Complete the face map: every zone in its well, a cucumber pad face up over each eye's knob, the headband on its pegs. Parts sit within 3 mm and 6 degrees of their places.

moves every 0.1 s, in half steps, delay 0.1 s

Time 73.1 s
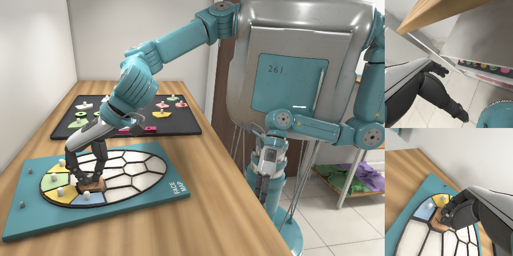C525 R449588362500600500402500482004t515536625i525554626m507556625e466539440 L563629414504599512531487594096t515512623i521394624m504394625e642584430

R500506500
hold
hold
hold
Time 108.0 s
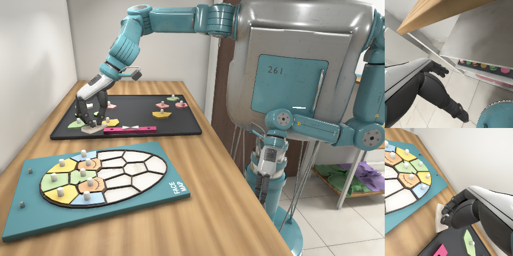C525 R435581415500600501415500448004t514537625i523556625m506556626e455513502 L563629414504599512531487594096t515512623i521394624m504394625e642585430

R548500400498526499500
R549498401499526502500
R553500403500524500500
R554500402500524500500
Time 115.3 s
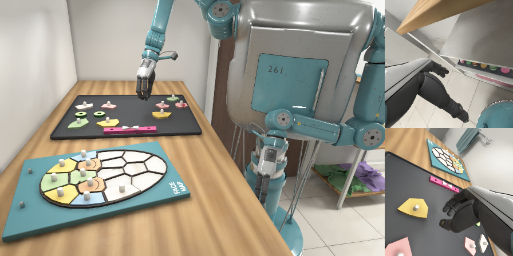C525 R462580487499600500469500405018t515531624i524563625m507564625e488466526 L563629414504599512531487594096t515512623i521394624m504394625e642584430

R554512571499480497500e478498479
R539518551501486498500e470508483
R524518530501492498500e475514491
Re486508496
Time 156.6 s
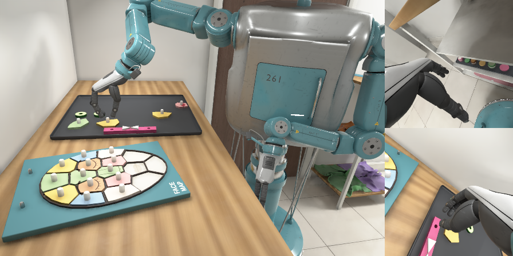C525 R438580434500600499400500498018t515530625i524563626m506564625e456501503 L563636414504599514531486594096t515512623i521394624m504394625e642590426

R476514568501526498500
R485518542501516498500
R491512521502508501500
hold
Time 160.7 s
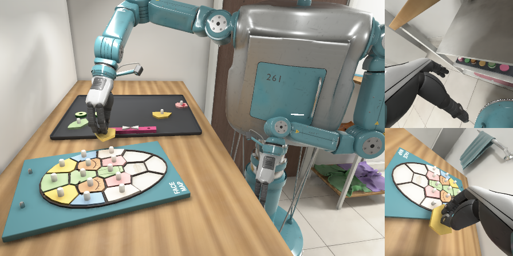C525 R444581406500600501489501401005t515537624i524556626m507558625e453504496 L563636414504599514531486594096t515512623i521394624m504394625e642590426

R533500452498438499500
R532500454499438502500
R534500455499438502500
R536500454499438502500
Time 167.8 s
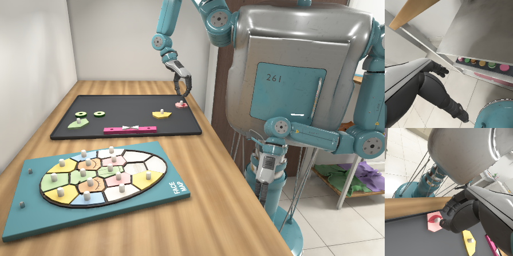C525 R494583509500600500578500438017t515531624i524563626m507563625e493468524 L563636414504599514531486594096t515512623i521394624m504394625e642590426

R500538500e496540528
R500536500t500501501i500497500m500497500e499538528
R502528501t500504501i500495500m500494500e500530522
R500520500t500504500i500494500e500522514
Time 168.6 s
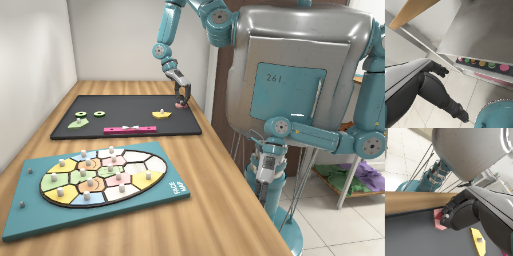C525 R494592509500600500578500438007t515535625i524556626m507557626e492477531 L563636414504599514531486594096t515512623i521394624m504394625e642590426

Rt501507498i499498499m499496498
Rt501509497i499497498m499494498
hold
R498494499t501509497i499496498m500494498
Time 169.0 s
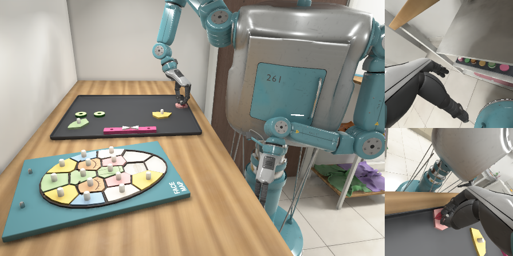C525 R494592509500600500578500438004t515536625i524554626m506556626e492477531 L563636414504599514531486594096t515512623i521394624m504394625e642590426

R497478498
R482460491
R459448478501498498500
R435454465
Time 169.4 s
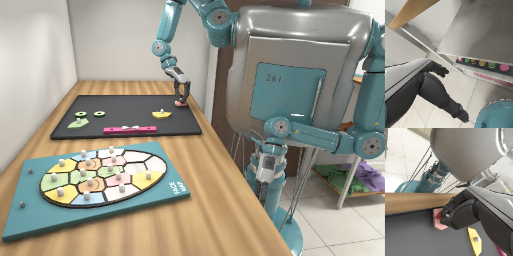C525 R493588508500600500578500438003t515536625i524554625m507555626e494474530 L563636414504599514531486594096t515512623i521394624m504394625e642590426

R415468455500498500500e476506489
R404482445499498502500e467530503
R403492440499496502500e456544505
R405498437e450554501
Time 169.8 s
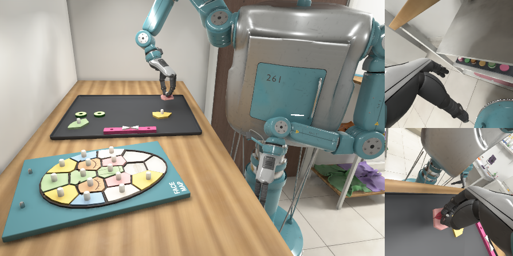C525 R476581500500600500579500439003t515536625i524554625m507555626e490475528 L563636414504599514531486594096t515512623i521394624m504394625e642590426

R408500432500496500500e446560496
R413500428e442560486
R419500422499496502500
R425500416499496502500
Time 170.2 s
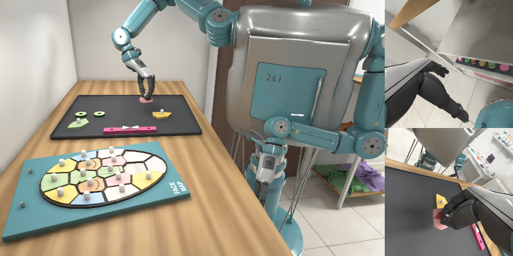C525 R457580486501600501581500442003t515536625i524554625m507555626e478486526 L563636414504599514531486594096t515512623i521394624m504394625e642590426

R431500411499496502500
R440502404500496500500
R451502399500496500500
R464500393499494502500
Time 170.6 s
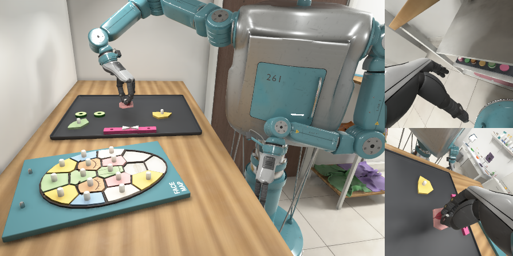C525 R444580470500600500583500444003t515536625i524554625m507555626e465496516 L563636414504599514531486594096t515512623i521394624m504394625e642590426

R478500391499494502500
R492500388499496502500
R504500386500496500500
R517500389499496502500
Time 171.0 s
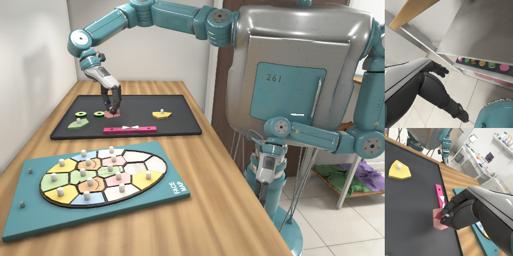C525 R437581444501600500585500447003t515536625i524554625m507555626e456507504 L563636414504599514531486594096t515512623i521394624m504394625e642590426

R527500391499496502500
R538498393499496502500
R546500396500496500500
R553500399500496500500
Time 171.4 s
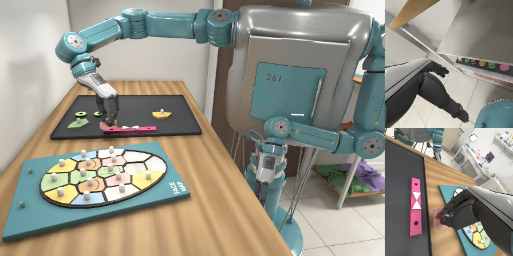C525 R442581421500600500587500450003t515536625i524554625m507555626e451517490 L563636414504599514531486594096t515512623i521394624m504394625e642590426

R558500402500496500500
R561500406497496501500
R566502409497496501500
R567508415
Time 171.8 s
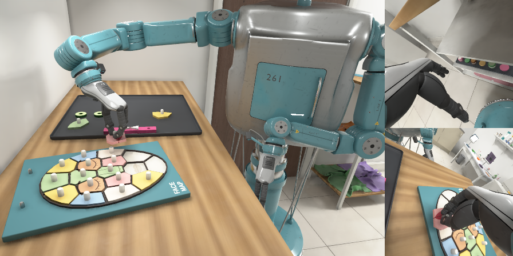C525 R454581401500600501588500453003t515536625i524554625m507555626e450526476 L563636414504599514531486594096t515512623i521394624m504394625e642590426

R567514422500498500500
R553520439500498500500
R536524459
R520522480
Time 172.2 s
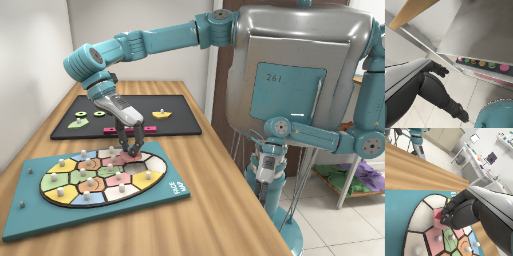C525 R467583384500600501589500455003t515536625i524554625m507555626e452532462 L563636414504599514531486594096t515512623i521394624m504394625e642590426

R509512494
hold
hold
hold
R498504499498496499500
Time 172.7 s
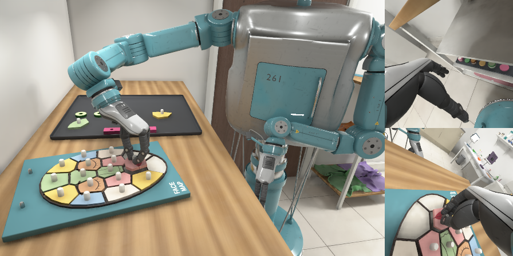C525 R469586382500600500589500455003t515536625i524554625m507555626e453534459 L563636414504599514531486594096t515512623i521394624m504394625e642590426

R498510499500494500500t499509497m500494497
R498512499500496500500
R500510500
R499510502500498500500
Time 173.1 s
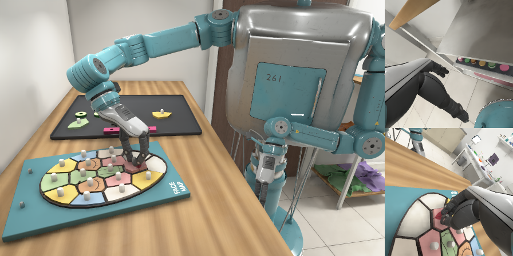C525 R469588382500600500590500457003t515536625i524554625m507555626e454535458 L563636414504599514531486594096t515512623i521394624m504394625e642590426

R500510500
R500508500
hold
hold
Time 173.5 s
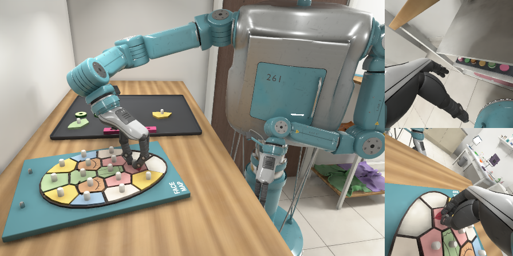C525 R469590382500600500591500458003t514536625i524554625m507555626e454536458 L563636414504599514531486594096t515512623i521394624m504394625e642590426

hold
Rt500505499i500498500m499497499
R500500500t500499500i500499500m500499500
R500498500i500501500m500501500
Rt500498500i500502500m500502500
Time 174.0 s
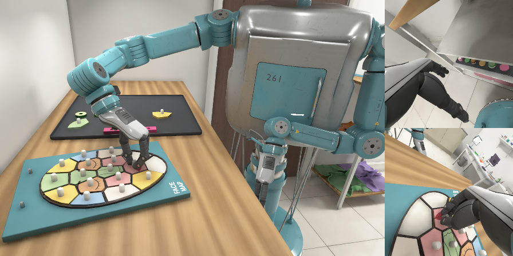C525 R469590382500600500591500458004t514536625i524554626m507555626e454536458 L563636414504599514531486594096t515512623i521394624m504394625e642590426

Rt500498500i500503500m500503500
R500494500t500497500i500503500m500503500
R500474500t500495500i500507500m500507500
R500454507t501497500
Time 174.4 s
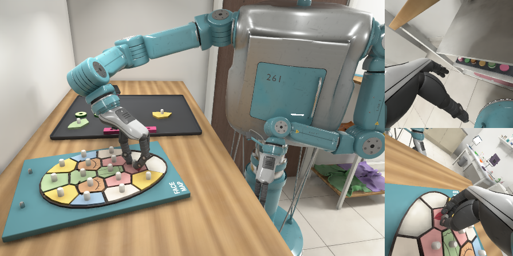C525 R469589382500600500591500458010t514533625i524557626m507558626e454536458 L563636414504599514531486594096t515512623i521394624m504394625e642590426

R501454543500498500500m500504500
R505468584500496500500i499502500
R506486609500494500500t500501499m500500499
R507494614500492500500
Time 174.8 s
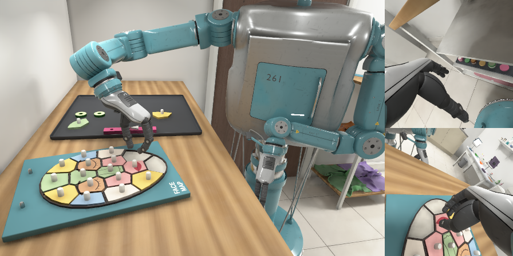C525 R470581390500600500591500459018t515530625i524563626m507564626e451531467 L563636414504599514531486594096t515512623i521394624m504394625e642590426

R509500615501492498500
R508500617501492498500
R508500617501494498500
R508500617501494498500e525420587
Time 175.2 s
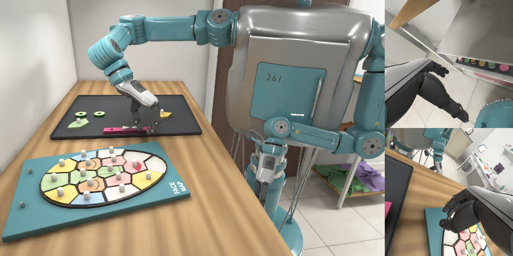C525 R471580414499600500593500464018t515531624i523563626m507564625e451519489 L563636414504599514531486594096t515512623i521394624m504394625e642590426

R506502616501492498500
R507500614501492498500
R508502617503492499500
R507500614500492500500
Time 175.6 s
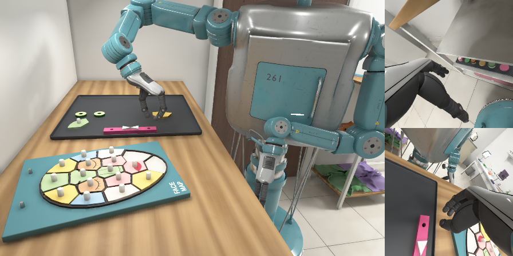C525 R473580439500600500595500469018t515531624i523563626m507564625e457502506 L563636414504599514531486594096t515512623i521394624m504394625e642590426

R506500616500492500500
R507500614501494498500
R508504610503494499500
R507508597502494501500
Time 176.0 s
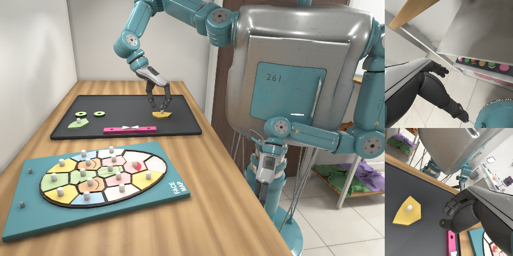C525 R475580463500600499596500473018t515531624i523563626m507564625e469490519 L563636414504599514531486594096t515512623i521394624m504394625e642590426

R504514574502494501500
R503518547
R500512522501498498500
hold
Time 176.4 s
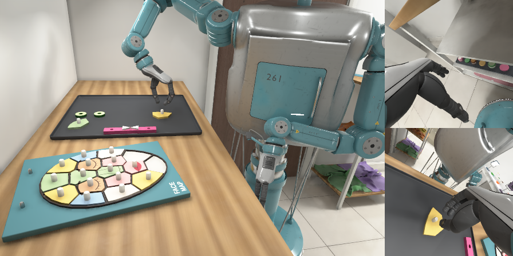C525 R476583479500600500597500477018t515531624i523563626m507564625e476486525 L563636414504599514531486594096t515512623i521394624m504394625e642590426

R499500502
hold
hold
R501516498
R501532498
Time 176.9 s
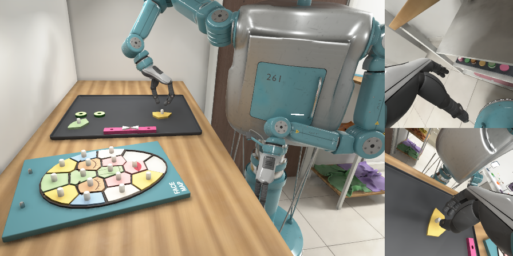C525 R476583480500600500597500477018t515531624i523563626m507564625e476486525 L563636414504599514531486594096t515512623i521394624m504394625e642590426

R500538500
R500534500t500501500i500497500m500498500
R500528500t500504500i500494500m500495500
R500520500
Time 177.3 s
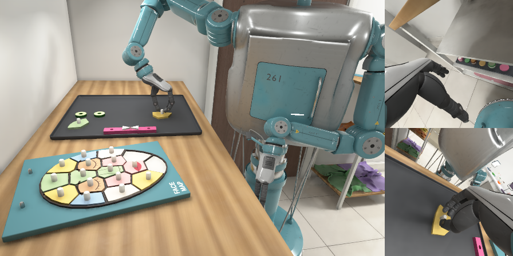C525 R476591480500600500597500477016t515531624i523562626m507563625e473490523 L563636414504599514531486594096t515512623i521394624m504394625e642590426

Ri500494499m500495500
Rt500503500i500494500m500495500
Rt500503500m500495500
Rt500502500i500501500m500495500
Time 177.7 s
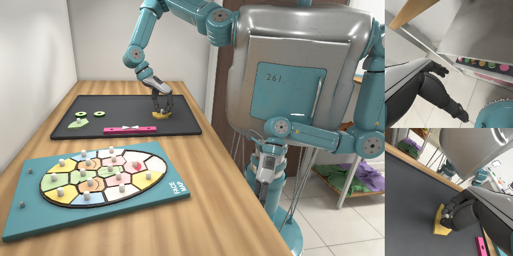C525 R476593480500600500597500477007t515534624i524555626m507557625e471491522 L563636414504599514531486594096t515512623i521394624m504394625e642590426

Ri500498499m499499499
Rt501506498i499496498m499498498
Rt501507498
R500494500i499495499m500497499
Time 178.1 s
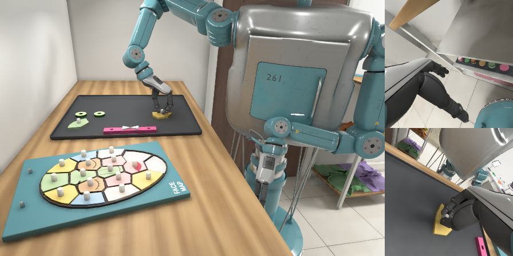C525 R476593480500600500597500477005t515535624i524555625m506556625e471491522 L563636414504599514531486594096t515512623i521394624m504394625e642590426

R500478500
R499460487
R497446467500502500500
R496450440500506500500
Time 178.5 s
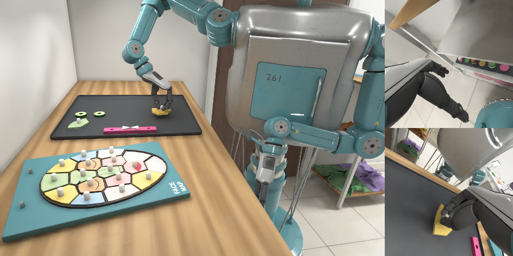C525 R476587478500600500597500477004t515535624i524554626m506555625e473489523 L563636414504599514531486594096t515512623i521394624m504394625e642590426

R492466416500508500500
R491482399500506500500
R490494394500508500500
R490500394500508500500
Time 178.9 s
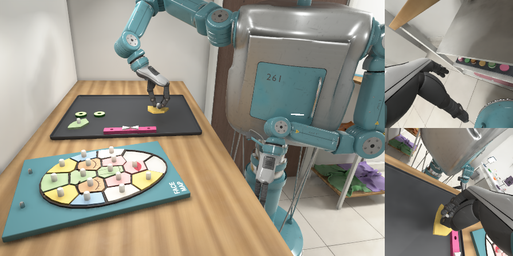C525 R474580460500600501596500472004t515535624i524554626m506555625e469491519 L563636414504599514531486594096t515512623i521394624m504394625e642590426

R489500395500508500500
R490500394497508501500
R490500394497508501500
R492500395499508502500
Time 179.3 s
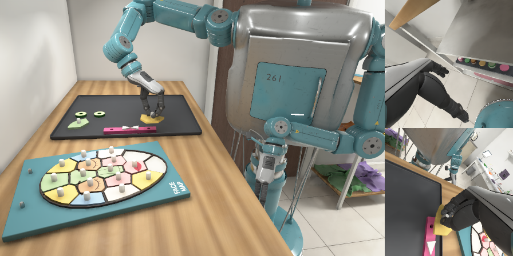C525 R472581438500600500594500467004t515535624i524554626m506555625e458501507 L563636414504599514531486594096t515512623i521394624m504394625e642590426

R490500394500510500500
R490500394498510499500
R489502395497508501500
R490506401499506502500
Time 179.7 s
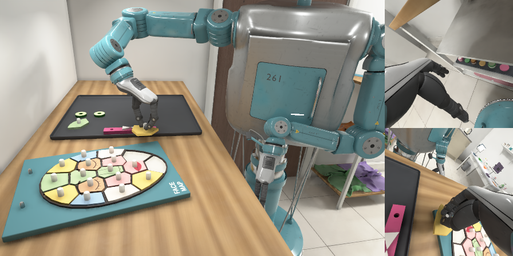C525 R470581416501600501592500461004t515535624i524554626m506555625e451516492 L563636414504599514531486594096t515512623i521394624m504394625e642590426

R492512409499506502500
R494520427499506502500
R498528456
R499524480
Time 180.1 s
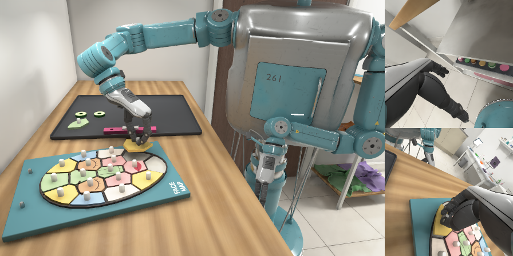C525 R468584399500600501590500457004t515535624i524554626m506555625e450528476 L563636414504599514531486594096t515512623i521394624m504394625e642590426

R499512494
hold
hold
R500502500500502500500
R500506500
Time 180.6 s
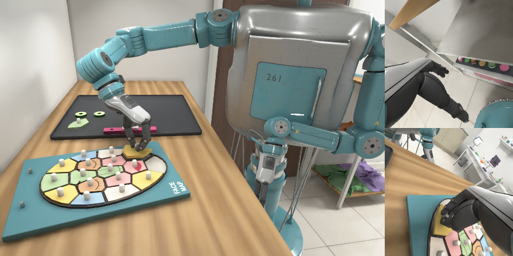C525 R468586397500600500590500457004t515535624i524554626m506555625e451530474 L563636414504599514531486594096t515512623i521394624m504394625e642590426

R500510500500502500500
R500510500
R500510500
R500512500
